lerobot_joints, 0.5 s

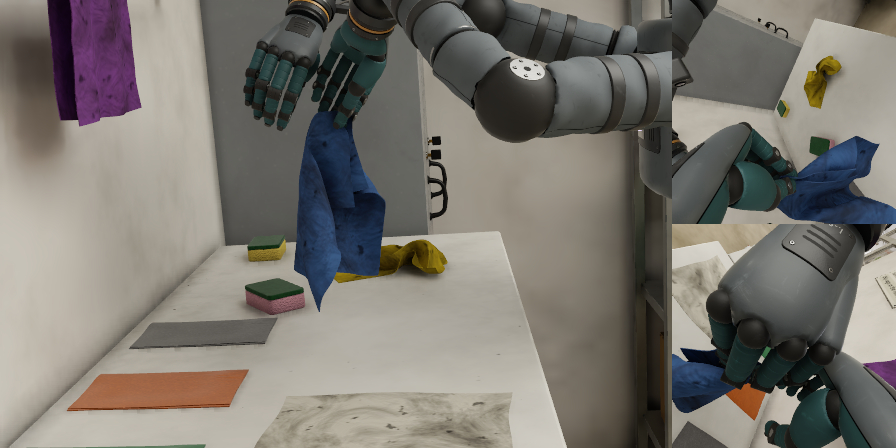R joints 111 8 -93 40 126 -68 -66, 593 26 316, 38 2 -92, -1 100 2, 38, tips 15 21 124, 21 73 125, 4 73 125, -12 73 121, -28 74 109. L joints 88 29 -53 90 87 -80 -43, 513 29 309, 50 -1 -86, 3 100 0, 0, tips 14 -41 124, 21 -51 126, 4 -51 127, -13 -48 122, -28 -49 109. Torso joints 774. Camera 380 1201 401, 13 -97 -19, -99 -11 -8
{"right_j1.pos": 110.9, "right_j2.pos": 7.9, "right_j3.pos": -92.9, "right_j4.pos": 40.3, "right_j5.pos": 125.6, "right_j6.pos": -67.9, "right_j7.pos": -65.6, "right_grip.pos": 39, "right_thumb_x.pos": 14.8, "right_thumb_y.pos": 20.5, "right_thumb_z.pos": 124.3, "right_index_x.pos": 21.1, "right_index_y.pos": 73.4, "right_index_z.pos": 125.1, "right_middle_x.pos": 4.2, "right_middle_y.pos": 72.8, "right_middle_z.pos": 125.3, "right_ring_x.pos": -12.1, "right_ring_y.pos": 72.8, "right_ring_z.pos": 121.4, "right_little_x.pos": -27.7, "right_little_y.pos": 74.2, "right_little_z.pos": 109.3, "left_j1.pos": 88.0, "left_j2.pos": 29.4, "left_j3.pos": -53.0, "left_j4.pos": 90.4, "left_j5.pos": 86.7, "left_j6.pos": -79.7, "left_j7.pos": -42.8, "left_grip.pos": 0, "left_thumb_x.pos": 14.3, "left_thumb_y.pos": -41.3, "left_thumb_z.pos": 124.5, "left_index_x.pos": 21.4, "left_index_y.pos": -51.4, "left_index_z.pos": 126.0, "left_middle_x.pos": 3.6, "left_middle_y.pos": -50.7, "left_middle_z.pos": 127.1, "left_ring_x.pos": -12.5, "left_ring_y.pos": -47.6, "left_ring_z.pos": 121.7, "left_little_x.pos": -27.9, "left_little_y.pos": -49.3, "left_little_z.pos": 109.3, "t1.pos": 773.8}

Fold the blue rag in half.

{"right_j1.pos": 113.7, "right_j2.pos": 11.6, "right_j3.pos": -91.7, "right_j4.pos": 44.2, "right_j5.pos": 124.9, "right_j6.pos": -69.9, "right_j7.pos": -62.1, "right_grip.pos": 44, "right_thumb_x.pos": 14.7, "right_thumb_y.pos": 17.7, "right_thumb_z.pos": 124.3, "right_index_x.pos": 21.1, "right_index_y.pos": 76.1, "right_index_z.pos": 125.3, "right_middle_x.pos": 4.1, "right_middle_y.pos": 76.1, "right_middle_z.pos": 125.1, "right_ring_x.pos": -12.1, "right_ring_y.pos": 76.4, "right_ring_z.pos": 121.5, "right_little_x.pos": -27.8, "right_little_y.pos": 78.5, "right_little_z.pos": 109.4, "left_j1.pos": 88.0, "left_j2.pos": 29.4, "left_j3.pos": -53.0, "left_j4.pos": 90.5, "left_j5.pos": 86.6, "left_j6.pos": -79.7, "left_j7.pos": -42.7, "left_grip.pos": 0, "left_thumb_x.pos": 21.9, "left_thumb_y.pos": -84.1, "left_thumb_z.pos": 97.5, "left_index_x.pos": 18.1, "left_index_y.pos": -24.2, "left_index_z.pos": 111.9, "left_middle_x.pos": 5.6, "left_middle_y.pos": -35.8, "left_middle_z.pos": 118.1, "left_ring_x.pos": -12.4, "left_ring_y.pos": -46.9, "left_ring_z.pos": 121.3, "left_little_x.pos": -27.8, "left_little_y.pos": -50.1, "left_little_z.pos": 109.3, "t1.pos": 773.8}
